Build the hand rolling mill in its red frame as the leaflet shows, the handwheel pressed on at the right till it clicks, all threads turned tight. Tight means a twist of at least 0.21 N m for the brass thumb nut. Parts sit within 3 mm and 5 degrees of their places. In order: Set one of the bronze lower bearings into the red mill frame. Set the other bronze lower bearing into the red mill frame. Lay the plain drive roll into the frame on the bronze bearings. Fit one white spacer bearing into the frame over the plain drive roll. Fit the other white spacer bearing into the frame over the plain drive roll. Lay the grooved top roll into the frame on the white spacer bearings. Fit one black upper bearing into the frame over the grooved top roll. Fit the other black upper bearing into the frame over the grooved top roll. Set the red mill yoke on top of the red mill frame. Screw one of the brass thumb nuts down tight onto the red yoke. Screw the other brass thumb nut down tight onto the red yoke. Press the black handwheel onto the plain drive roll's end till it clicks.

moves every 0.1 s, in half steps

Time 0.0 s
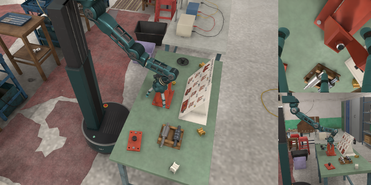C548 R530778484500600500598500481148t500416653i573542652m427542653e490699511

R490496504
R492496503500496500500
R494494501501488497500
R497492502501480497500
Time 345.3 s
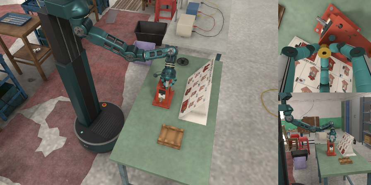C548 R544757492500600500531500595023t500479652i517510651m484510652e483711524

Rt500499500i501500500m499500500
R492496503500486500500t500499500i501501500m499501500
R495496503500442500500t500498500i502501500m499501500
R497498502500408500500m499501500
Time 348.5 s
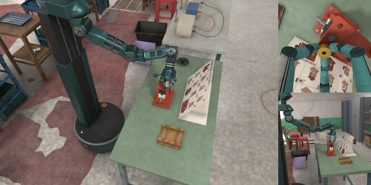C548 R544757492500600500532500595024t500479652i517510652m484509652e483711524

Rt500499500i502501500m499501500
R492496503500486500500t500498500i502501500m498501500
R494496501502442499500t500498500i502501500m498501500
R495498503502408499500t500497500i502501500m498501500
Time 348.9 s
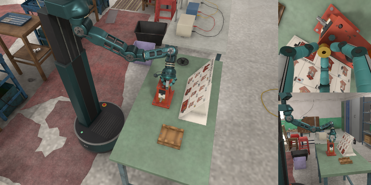C548 R544756493500600501513499599029t500476652i520511652m481511652e482711524

R496500500500390500500t500498500
R496500500499382498500
R496500500499394498500t500505500i497498500m504498500
R494502499499422498500t500504500
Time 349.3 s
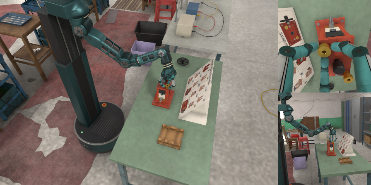C548 R544756493500600500439500579028t500477652i520511652m482511652e473724523

R497502499499454498500t500504500
R496504500499480498500t500499500i497498500m499500500
R496502500t500506498i494496497m508496496
Rt500511495i487492493m515492492
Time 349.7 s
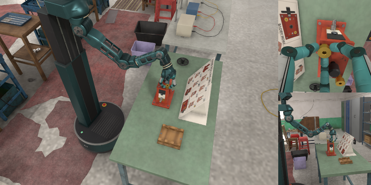C548 R544757492500600500428501569024t500479652i518510652m483510652e471726522

Rt500512495i486492493m516491492
R497500502500512500500i486492493
R497500502500534500500
R497500502501562502500
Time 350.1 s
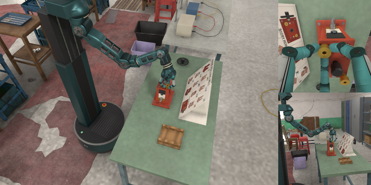C548 R544757492500600500441500581023t500480652i517510651m484509652e472725523

R497500502501592502500
R497500502500612500500t500512495i486492493m516491492
R495500503500618500500t500513494i484491491m518490490
R494500501498604501500t500507497i491495496m510494495
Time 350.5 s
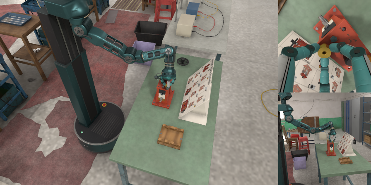C548 R544757492500600501517499599022t500480652i517510651m484509652e480715524

R492498503498578501500t500501500i499499500m501500500
R492498503498536501500t500499500i501500500m499500500
R492498503500486500500t500498500i501501500m499501500
R495498503500442500500t500498500i502501500m499501500
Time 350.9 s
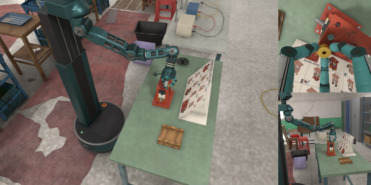C548 R544757492500600500534500594026t500478652i519511652m482510653e484708524

R495498503500408500500t500498500i502501500m498501500
R497498502500390500500m498501499
R496500500500384500500t500499499m499501499
R494502499499394498500t500504500i497498500m503498500
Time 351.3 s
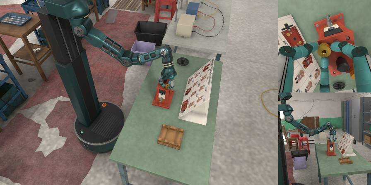C548 R544756493499600500452499588030t500476652i520512652m480511652e476722524

R494504499499422498500m503498501
hold
R497502502502512499500i498499499m502499499
R497502502502556499500t500508496i490494495m511494494
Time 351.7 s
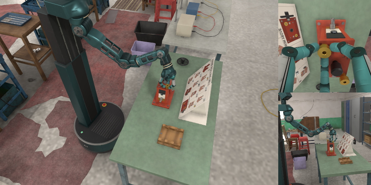C548 R544757492500600501440500580025t500478653i518510652m482510653e472725523

R497502502500592500500t500514493i482490490m518489489
R497500502498612501500t500517491i480488488m521488487
R497498502498618501500t500516492i481489489m520489488
R494498501498606501500t500509497i489494495m511494495
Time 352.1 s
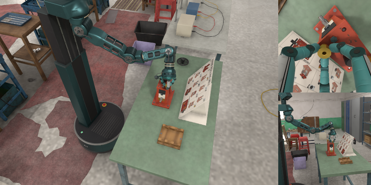C548 R544757492500600501516499599022t500480651i517510651m484509651e480715525

R492496503498578501500t500501500i499499500m501500500
Rt500499500i501501500m499501500
R492496503500488500500t500498500i502501500m498501500
R494496501500444500500t500498499
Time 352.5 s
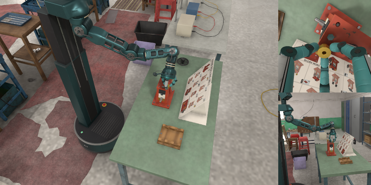C548 R544757492500600500535500594027t500477652i518511652m482511652e484708524

R495498503500408500500t500498500i502501500m498501500
R495500503500388500500
R496500500500382500500
R496502498499394498500t500504501i497498501m503498501
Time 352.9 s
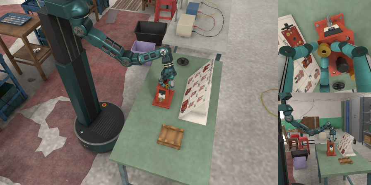C548 R544756493499600500460499592030t500475652i520512652m480511652e475722524

R496502498499424498500t500504500
R496504500t500505500m504498500
R497502502502512499500t500503499i496498498m504498498
R497502502502556499500t500509496i488493493m512493493
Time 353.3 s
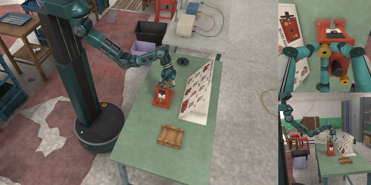C548 R544757492500600501440500580025t500479653i518510653m483510653e472725523

R495502503500592500500t500514493i482489489m518490489
R495500503500612500500t500515492i482489489m518489489
R495500503498618501500t500516492i480489488m520489488
R495498503499606503500t500509496i489494494m511494494
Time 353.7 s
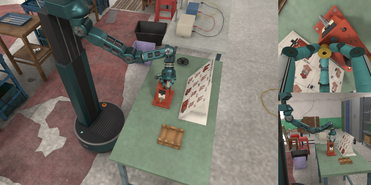C548 R544757492500600500516500599022t500480652i517510652m484509651e480715525

R492498503498578501500t500501500i499499500m501499500
R492496503t500499500i501500500m499501500
R492496503500488500500t500498500i501501500m499501500
R495496503501444502500t500498500i502501500m498501500
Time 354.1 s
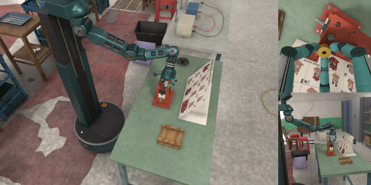C548 R544757492500600500529500596027t500477652i519511652m482511652e484709524

R495498503500408500500t500498500i502501500m498501500
R495500503500388500500t500497500i502501500m498501500
R493502500500382500500
R496500498499396498500t500505500i496498500m504498500
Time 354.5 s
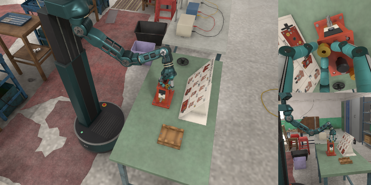C548 R544756493499600500452499588032t500474652i521512652m480512652e475722524

R496502498499422498500t500505500i496498500m504498500
R496502500499452498500t500505500
Rt500502499i497498499m503499499
R497502502502496499500t500508496i489494494m511494494
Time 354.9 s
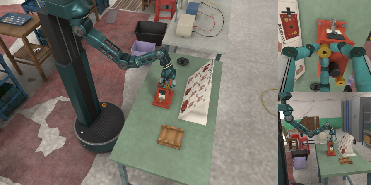C548 R544757492500600500428501570025t500479652i518511653m482510652e471726523

Rt500514493i482489489m519489489
Rt500516492i479488488m520488488
R497500502500510500500
R497500502500534500500
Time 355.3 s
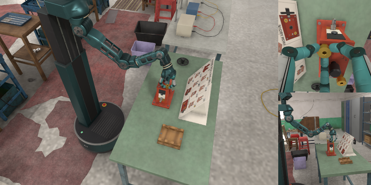C548 R544757492500600500432500574022t500480651i517510651m484509651e471726522

R497500502500564500500i481489489
R497500502501592502500
R497500502499610503500
R495500503498616501500
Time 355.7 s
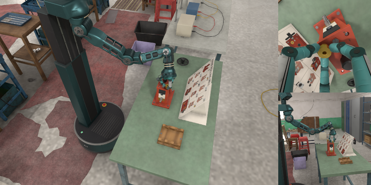C548 R544757492500600501495499600022t500480651i517510651m484509651e478719524

R493500504498606501500t500508497i489494495m511494495
R492498503498578501500t500501500i499499500m501499500
Rt500499500i501500500m499500500
R492498503500488500500t500499500i501501500m499501500
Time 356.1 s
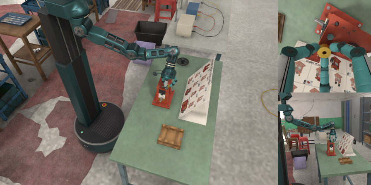C548 R544757492500600500540500592025t500479652i518510652m482510652e485707524

R495498503500444500500t500498499i501501499m499501499
R497498502500408500500i502501499m499501499
R497500502500388500500t500499499
R494500501500382500500
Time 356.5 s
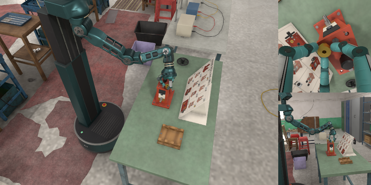C548 R544757493499600500471499596029t500476651i520512651m481511651e478719525

R496502500499394498500t500502501i498499501m502499501
R494502499499422498500t500498501i498499501
R494502499t500497501i498499501
R496502500502514499500i497498500m502499500
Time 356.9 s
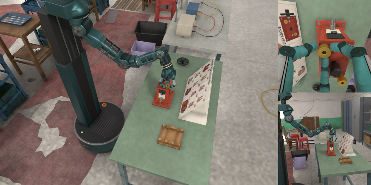C548 R544757492500600500432500573029t500475652i519511652m482511652e472726523

R497502502502558499500t500507498i494497497m506496497
R497502502500592500500t500514495i486492493m514492492
R498500501498610501500t500519492i480489488m521488487
R498498501498618501500
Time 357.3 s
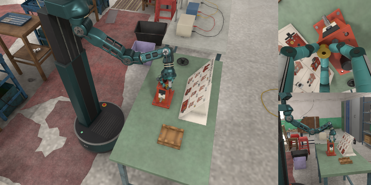C548 R544757493500600501495499600022t500479651i516509651m484509651e478719525

R496498500498606501500t500508497i490494495m511494495
R493496500498578501500t500501500i499500500m501500500
Rt500498500i501501500m499501500
R493496500500488500500t500498500i501501500m498501500
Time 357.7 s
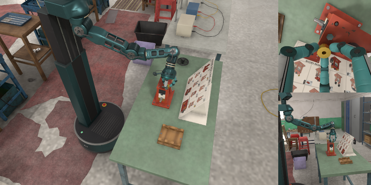C548 R544757492500600500538500592026t500477652i518511652m482510652e485707524

R494496501500444500500t500498500i501501500m498501500
R495498503500408500500
R495500503500388500500t500501500i500500499
R494502501500382500500t500501500
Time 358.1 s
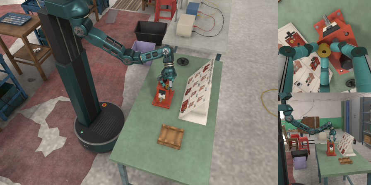C548 R544756493499600500471499596028t500476652i519511651m481511652e478719525

R494502499499394498500t500503501i497498501m503498501
R494502499499422498500t500499500i498499501
R496502500t500501499i498499499m503498498
R497502502500514500500t500507496i491495494m510494493
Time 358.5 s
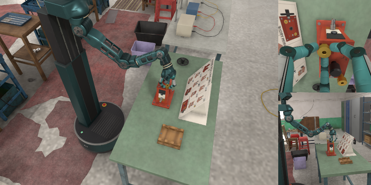C548 R544757492500600500433500574026t500477651i518510652m482510652e472726523

R497502502502558499500t500514494i483490490m518490489
R498500501502592499500t500515494i482490490m519489489
R497500502500612500500t500512495i485491492m516491491
R497498502498618501500t500513494i483490490m517490490
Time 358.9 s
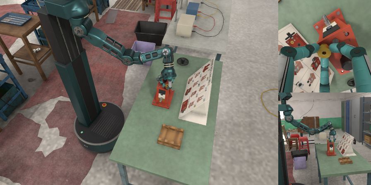C548 R544757492500600501484499599022t500479651i517510651m484509651e478719524

R494498501498606501500t500507497i490494495m510494495
R492498503498578501500t500501500i499499500m501499500
Rt500499500i501500500m499500500
R492496503501488502500t500499500i501501500m499501500
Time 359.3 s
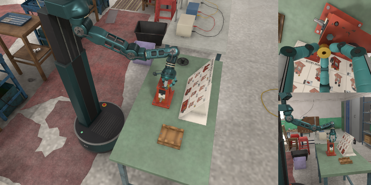C548 R544757492500600500539500592026t500478651i518510651m482510652e484707524

R494496501500442500500
R497498502500408500500
R495500503500388500500
R496500500500382500500
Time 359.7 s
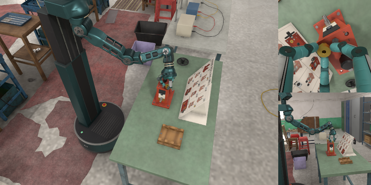C548 R544757493499600501482499598027t500477651i519511651m482510651e478719525

R494502499499394498500t500498501i502501501m502499501
R496502500499424498500
R496504500499454498500t500500501i499500500m501500500
R496502500500480500500t500508497i490494496m509495495
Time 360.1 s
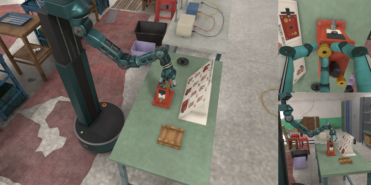C548 R544757493500600500430500571029t500475652i520512652m483510652e472726523

Rt500514494i482490491m516491490
R496500500502500499500t500515493i481489489m519489489
Rt500509496i487493493m513493493
Rt500508497i488493494m512493494
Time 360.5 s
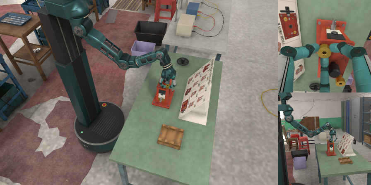C548 R544757493500600500428500570023t500479651i517510651m484509651e471726522

R496498500500512500500
R497500502500534500500t500509496i487493493m513493493
R497500502500562500500m514492492
R497500502500592500500t500510496i486492493
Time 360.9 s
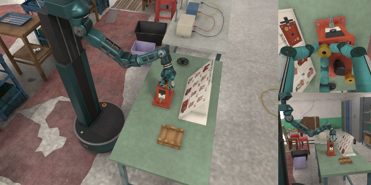C548 R544757493500600501447499585023t500479651i517510651m484509651e473724523

R497500502498610501500t500511495i485492492m515491491
R497500502499616503500t500512494i483491491m517490490
R494498501498606501500t500507497i490495495m510494495
R491498501498578501500t500501500i499499500m501500500
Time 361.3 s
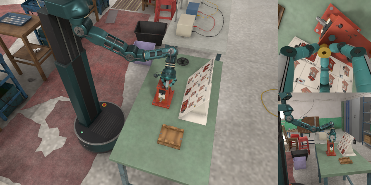C548 R544757492500600500525500597023t500479651i517510651m484509651e483711524

R491496501500536500500t500499500i501500500m499500500
R492496503500488500500t500498500i501501500m499501500
R495498503500442500500
R495498503502406499500
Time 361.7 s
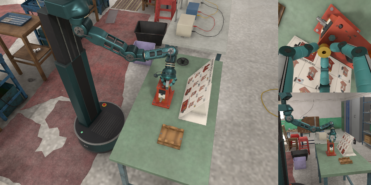C548 R544757493499600501513500599028t500476651i519511651m482510651e483711524

R494498501502388499500
R496500500499384498500
R496502500499396498500t500498501i498499501m498501501
R494502499499422498500t500500501i500500501m501500500
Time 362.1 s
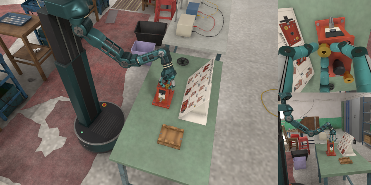C548 R544757493500600500439499579028t500476652i519511652m482511652e473724523

R497502499t500507498i491495496m509495496
R498504501500514500500t500514494i484491491m517490491
R497502502500558500500t500515493i481489489m520489489
R497500502500592500500t500508496i487493493m513492493
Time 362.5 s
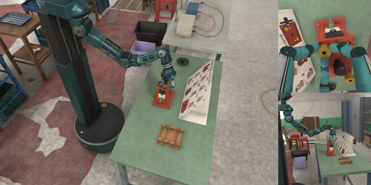C548 R544757493500600501455499589023t500479651i517510651m484509651e473724524

R497500502500610500500i488493494
R497500502498618501500t500510495i486492492m515491492
R494498501498606501500t500506498i492495496m509495496
R492498503498578501500t500501500i499500500m501500500
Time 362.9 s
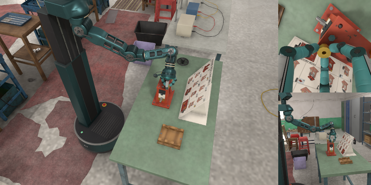C548 R544757492500600501524499597023t500479651i517510651m484509651e483711524

R491498501t500499500i501500500m499500500
R492498503500488500500t500499500i501501500m499501500
R494498501500444500500
R495498503500408500500
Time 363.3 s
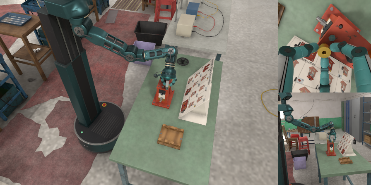C548 R544757493500600501514500599027t500477651i519511651m482511651e482711524

R494498501500388500500
R496500500499382498500
R496502500499394498500t500497501i498499501m498501501
R496502500499422498500t500500501i499499500m501499500
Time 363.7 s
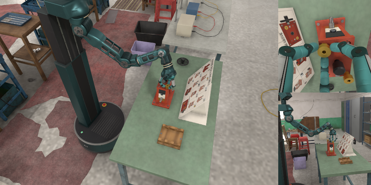C548 R544757493500600500444500583028t500476651i519511651m482511651e473724524

R497502499t500507498i491495496m510494496
R497502499500514500500t500515494i483490491m518490491
R497502499500558500500
R497502502500592500500t500510496i486492493m514492493
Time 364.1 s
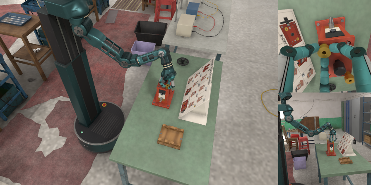C548 R544757493500600500454500589023t500479651i517510651m484509651e473724524

R497500502500612500500t500508496i488493493m513493493
R497500502500618500500t500510495i486492492m515492492
R494500501498606501500t500506498i492495496m508495496
R491498501498578501500t500501500i499500500m501500500
